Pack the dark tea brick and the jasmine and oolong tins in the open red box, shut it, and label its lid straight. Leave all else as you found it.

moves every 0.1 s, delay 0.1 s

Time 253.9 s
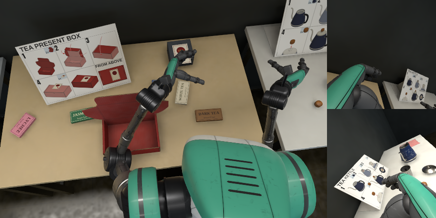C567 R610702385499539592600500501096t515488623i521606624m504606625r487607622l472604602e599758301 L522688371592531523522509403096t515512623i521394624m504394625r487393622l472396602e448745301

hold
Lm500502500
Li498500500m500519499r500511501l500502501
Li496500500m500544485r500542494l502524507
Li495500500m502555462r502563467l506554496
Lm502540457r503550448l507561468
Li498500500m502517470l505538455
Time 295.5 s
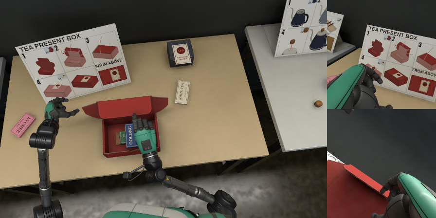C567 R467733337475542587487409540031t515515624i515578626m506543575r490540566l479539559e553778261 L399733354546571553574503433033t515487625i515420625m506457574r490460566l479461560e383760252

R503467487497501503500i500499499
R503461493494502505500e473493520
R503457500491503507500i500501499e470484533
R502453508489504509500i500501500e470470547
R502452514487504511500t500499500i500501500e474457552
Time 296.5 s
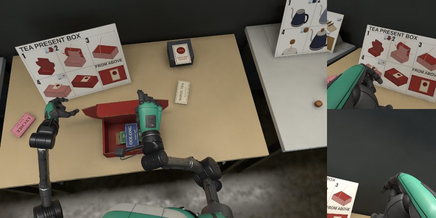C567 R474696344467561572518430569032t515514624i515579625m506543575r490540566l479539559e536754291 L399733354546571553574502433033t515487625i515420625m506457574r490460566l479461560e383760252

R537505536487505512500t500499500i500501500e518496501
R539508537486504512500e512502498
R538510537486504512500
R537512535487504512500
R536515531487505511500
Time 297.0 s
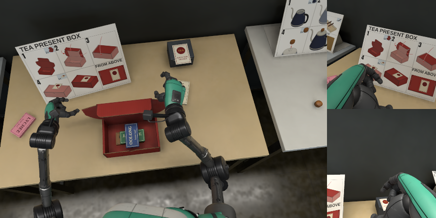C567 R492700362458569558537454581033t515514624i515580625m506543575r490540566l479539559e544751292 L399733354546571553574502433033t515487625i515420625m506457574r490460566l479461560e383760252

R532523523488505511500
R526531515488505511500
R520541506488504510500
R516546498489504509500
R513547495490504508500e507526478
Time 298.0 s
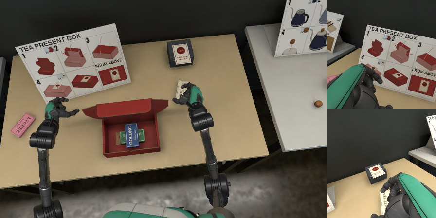C567 R510733368441570540554497584033t515514624i515580625m506543575r490540566l479539559e547767279 L399733354546571553574503433033t515487625i515420625m506457574r490460566l479461560e383760252

hold
hold
R497500500 L503501501
R493500501 L506502502
R489501501 L511502503
R487502500 L513502503
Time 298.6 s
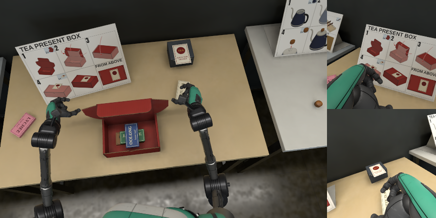C567 R509733368441571540554498584033t515514624i515580625m506543575r490540566l479539559e547767279 L400734354546571553574502433033t515487625i515420625m506457574r490460566l479461560e383760252

R489501496502501501500 L511502499502500500500
R493500492504502501500 L508501494504499500500
R498499488505502501500 L506500489505498500500
R500499485506502501500 L505500486506498501500t500501500
R500500484507503501500 L506500484507497501500
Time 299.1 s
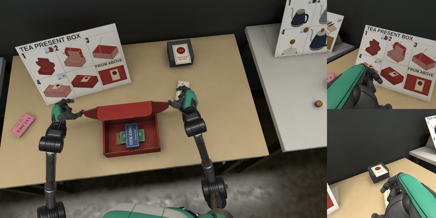C567 R505734365442568545556494583031t513516624i515580625m506543575r490540566l479539559e545769277 L405734352545568558575506434031t514484624i515420625m506457574r490460566l479461560e385763250

R498501483508504501500t502497500 L506501484508496500500t501504500
R496501482508504502500t503495500 L508501484508496500500
R495501482507503502500t503494501 L510502484507497500500t502507500
R492501483506503502500t504492501 L512502485507497500500t503508500
R490502484506502501500t505491501 L514502487506498501500t504510500
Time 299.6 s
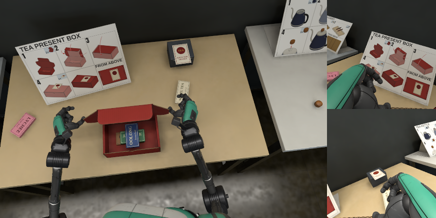C567 R505733356443560557561484577029t513518624i515580625m506543575r490540566l479539559e547776267 L407734344541560569578515440029t513482624i515420625m506457574r490460566l479461560e386770240

R488502486506501501500t505491500 L514502490505499501500t503509500
R488501488505499500500t504493500e504505489 L514501492505501501500t503506501
R488499491504495499500 L514500494504505502500t502504501
R488499493503492498500t500499500 L514499496503508503500t501500500i500501500
R488498496503488496500t499507500i500495500m500500499r500500499 L513498500502512505500t499493500i500505500m500500499r500500499l500500499
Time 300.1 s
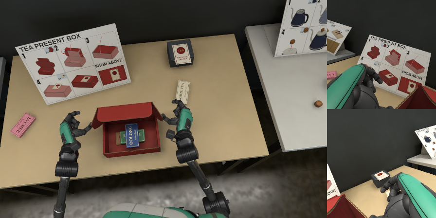C567 R499734351442555560559477578036t517510624i515580625m506543575r490540566l479539559e548779261 L414734339542555572576523439036t516489625i515420625m506457574r490460566l479461560e389774234

R488498499503484495500t499512499i500491499m500500497r500500497l500500497 L512498502501515506500t500488499i501510499m500500497r500500497l501500497
R489498501503482494500t500514499i501487499 L510498503501517506500t501486498i501513498e481487498
R491498502503482494500t500497500i500503500m500500501r500500502l500500501 L509498504501518506500t500504500i499496500m500500501r500500501l500500501e480485498
R491497502503483494500t500491501r500500502l500500502 L507497505501518506500t500510501l500500502
R491497503503483494500t500490501i499506501r500500502 L507496505501518506500i499493501
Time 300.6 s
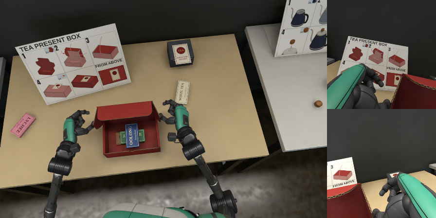C567 R493733350432558544532469590022t514522624i516573625m506543573r490540565l479539558e555777262 L420733340555559559553531421021t515478623i516427625m506457573r490460565l479461558e381769232

R491497502503482494500t502492501i500503501l500500501 L508497504501518507500t501509501i500498500
R492498502503482494500t503494500 L509497503502518507500t502507501
R492497501503482494500t503495500 L509498503502518507500
R491498501503482493500i500499500 L508498503501518507500t503503500
R491498501503482493500t504499501i500499500 L508497503501518507500t503502500
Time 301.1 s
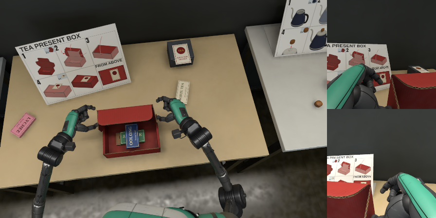C567 R489732350428565525498462593034t513512624i515578626m506543574r490540566l478539560e563770268 L425733342563565541520537409033t513488625i515422625m506457574r490460566l479461559e374760235

R491498500503482493500t503502501 L508498502501518507500t503499500
R491498499503482493500t502505500i500495499m500500499l500500499 L509498501501518508500t502496500i500503500
R491498499503483493500t501510499i500491499m500500497r500500497l500500497 L509498501501517508500t502491499i501508499m500500498r500499498l500500499
R492499498503483493500t502513498i501489498l501500497 L509499500501517508500t502485498i501514498m500500497r500500497l501500497
R492500497504484493500t502501500i500504500m500500501r500500501l501500501 L508500499502516507500m500500497r500500497
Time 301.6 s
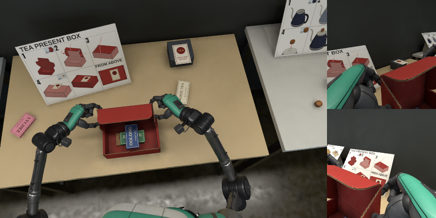C567 R484731350432573506464460584025t513518624i515571625m506543572r491540564l478539558e566762276 L429732342564574521485539409026t513483624i516428624m506457573r490460565l479461559e372754243

R494502493505487495500l500500502 L508502494504513507500t502502501i499494501m500500502r500500502l500500502
R496504488507490496500 L507504489506510506500t502506501i499490502m500500502r500500502l500500502
R499507484509492497500t503498500l500500501 L506507485508508505500t502507501i499489501m500500502r500500502
R500508483510494498500t502500500 L505508484509506504500i500498500m500500501r500500501l500500501
R500509484510496499500i500499500 L504509485509504504500t503502501
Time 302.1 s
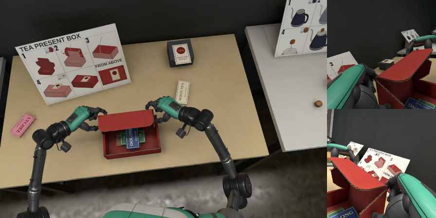C567 R483733344439579502444455569028t514517624i515577625m506543574r491540566l479539559e567760278 L432734338559579516463544419029t514484624i515422625m506457573r490460565l479461559e373754245

R500509485510498500500 L503509485509502503500t502499500i500503500
R501510486509499501500t501505500i500495500 L503510486509501502500t501495500i500503500
R502511487509500501500t501508500i500493500m500500498r500500498l500500498 L502511487509500501500t501490499i501506500m500500498r500500498l501500498
R502512488508500501500m500500497r500500497 L502512488508500501500i501506499m500500497r500500497
R502513490507500501500t501507499i501492499m500500497l500500497 L501513489507500501500t502492499i501508499m500500497l501500497
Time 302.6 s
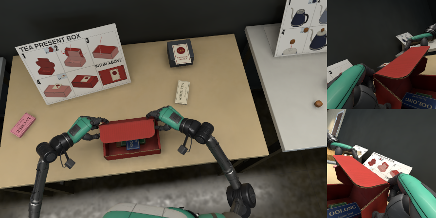C567 R483738338438578514442444559025t514520624i515576625m506543573r491540565l479539559e571765269 L433739331556578528458555428026t514481624i515424625m506457573r490460565l479461559e372759235

R502514491506500501500t501508499i501490499m500500497r500500497 L500513491506500501500t502492499i501509499m500500497r500500497
R502514492506500500500t501510498i501490498m500500497r500500497l501501498 L500514492505501501500t502492499i501510499m500500497r500500497l500500498
R503513493505499499500t501507499i501493499m500500497l501501498 L499513492504501501500t502491499m500500497r500500497l500500498
R504513494503498499500t501503500i500497500 L499512492503502502500t501494499i500505499
R504512494502497497500t501499500i500500501m500500501r500500501l500499500 L498512494502504504500t500499500i500501500m500500501r500500501l501500500
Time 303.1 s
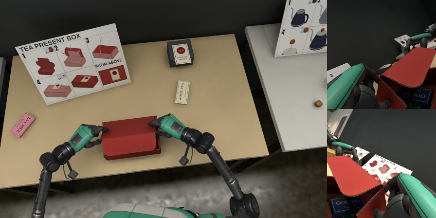C567 R485745333438576521442438552018t514524624i516571625m506543568r491540561l479540555e574770259 L433745326554576535456561434018t514476624i516428625m506457568r490460561l479461555e374763225

R503511495502495495500t500498500i500501500m500500502l500499501 L498511495501505506500t500502500i500499500m500500502l500500502
R502508496502495495500t501498500i500501500 L498509496500505505500t500503500i500499500
R502506498501496496500t500497500i500502499l500500501 L499507497500504504500t501503500i500499500l500500501
R501504499501498497500t500497500i500502500 L499504498500502503500t500503500i500499500
hold
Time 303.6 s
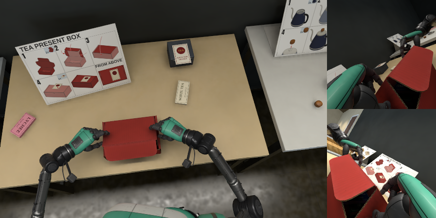C567 R486749331442579520434440545023t514521624i515575625m506543570r491540562l479539556e577769257 L432750324551580533447559439023t514479624i515425625m506457570r490460562l479461557e374763223

Lt500501500
Li500502500
hold
Ri500499500
Li500503500
R500501501 Li501503500
Ri500498500
Li501504500
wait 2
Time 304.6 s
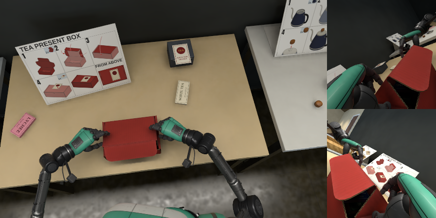C567 R486749331442579520434440545025t514520624i515575625m506543570r491540562l479539556e577768257 L432750323550580533446558439024t514480624i516424625m506457570r490460562l479461557e373763223

R500497501499500500500 L500497501499500500500
R501493502498500499500 L498493502497500500500
R503487504496499499500t500499500 L496487503496500500500i500503499
R505482505495499499500i500501500m500500501r500500501l500500501 L494482504495501500500
R507478507494500499500t501499500m500500502r500500502l500500502 L491479506494501500500
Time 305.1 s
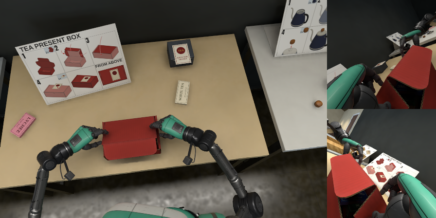C567 R487746332443581516433443547025t514519624i515574625m506543570r491540562l479539556e577767260 L431747324550581529446556437023t514480624i516427625m506457570r490460562l479461557e372761225

R510478510494500499500m500500503 L487478507493500499500
R516480512494500499500t501499500m500500503r499500502l500500502 L481479507494500499500i499498500
R522483513494500499500r499500502 L477482506494500499500t500502501i499496501m500500502r500500502l500500501
R526488516496502499500 L477484504494499500500t501503501m500500503l500500502
R526493520498504500500m500500501r500500501 L482486501494497502500t501504500i500496500m500500503r500500502
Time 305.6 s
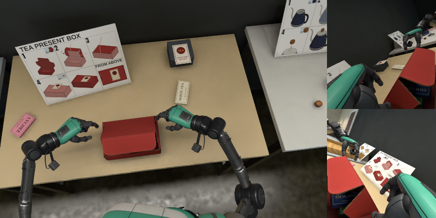C567 R495736338444583508432449553026t515518624i515575625m506543573r490540565l478539559e578760269 L422737327551584519446549431025t514481624i515425625m506457571r490460563l478461557e368754234

R523500529501508500500t500504500i500495500 L496485500492494504500t501504500i500496500m500500502r500500502l500500502
R519506538504512500500t500501501i500498500 L509483500491490506500t500501500i500499500m500500502
R516510546506515500500t500503500i500496499 L519482500490488507500t500505500i500495500
R514512549507516501500t501509499i501491499m500500497r500501498l501500498 L525482499489487508500t500502500i500498500
R513513550508517501500t500501500i500499500m500501500r500500501l501500500 L527482499488487508500t500507500i500493500
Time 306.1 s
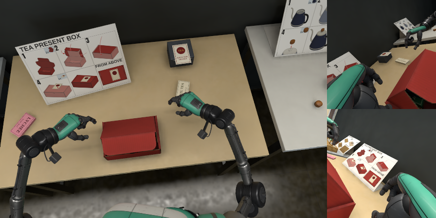C567 R506738357447582521443447562022t515521624i515572625m506543574r490540566l478539559e578758270 L423729327541590513454533417033t515486625i515420625m506457574r490460565l478461559e364744239

R512513550508518500500t500505499i500495499m500500499r500500499 L527484499488487508500t500502500i500498500
R512513551508518500500t499498501i499502501m500500502r500500501 L526488498489487508500t500507500i500494500
R511513550508518500500t500500501l500500501 L526493497489487508500t500502500i500498500
R512513550508518501500t500502500i500498500m500500501l500499500 L526498497488487507500t500507500i500493500
R511513550508518501500t501500500i500499500l500500501 L526503497488487508500t500502500i500498500
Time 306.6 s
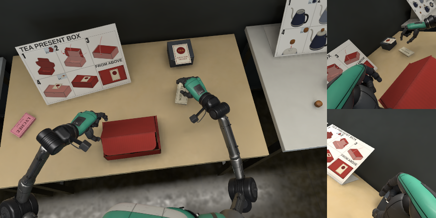C567 R513745383457578546463438569018t515524625i515570626m506543574r490540566l479539559e572760275 L437723326526597501472508404042t515493625i515414625m506457574r490460565l478461559e369733256

R511513551508518500500t500499500i500501500 L528509498489488508500t500507500i500493500
R511513550508518500500i500502500 L529513500489488508500t500507500i500494500
R509511543507515500500 L529515501489488508500e522483526
R506509534506512500500 L527514501490489507500e518476520
R504505521504508500500 L520511500492491505500e513479514
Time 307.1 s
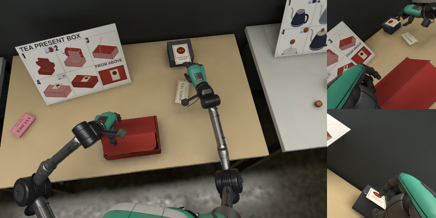C567 R520752408472571565483430569018t515524624i515570625m506543574r490540566l479539560e559760282 L451729325514598485495486401056t515502625i515405625m506457574r490460565l478461559e380726272

R501501510502505500500 L513506500495494504500e509487509
R500501503 L506504500e505494505
hold
hold
L500499499
hold
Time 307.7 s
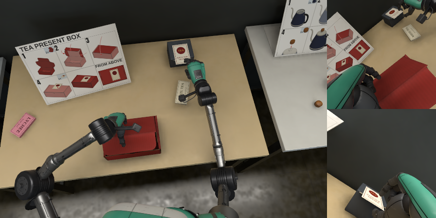C567 R521753413476569568487428569018t515524624i515570625m506543574r490540566l479539560e553759285 L455731325510597480503479402056t515502625i515405625m506457574r490460565l478461559e385720276

hold
Rt500499500i500502501m500500501
Rt500492501i501510502m499501509
Rt500479502i503521502m498514535
Rt500473500i505526500m499537547
Rt500473497i506524497m499558538
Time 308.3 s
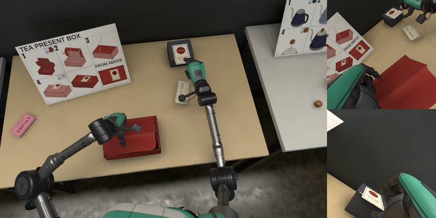C567 R521753413476569568487428569033t515515626i517581627m505544588r490540566l479539560e553759285 L455731325511597480503480402056t515502625i515405625m506457574r490460565l478461559e384720276

Ri505515497m502544516
Rm502526501
Rm501511499
Ri501501500
hold
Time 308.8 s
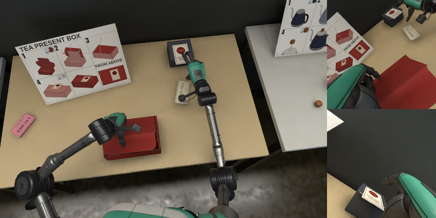C567 R521753413476569568487428569096t515488623i523606624m506604625r490540566l479539560e553759285 L455731325511597480503480402056t515502625i515405625m506457574r490460565l478461559e384720276

hold
Rt500510501i500495501m500494500 L501503496503499500500
Rt500516501i500490501m500489500 L501508492507499500500e490501492
Rt500515501i500489500m500488500 L501514490508499501500e488503490
Rt500512500m500488500 L501517491507500501500t500499500i500501500e489506490
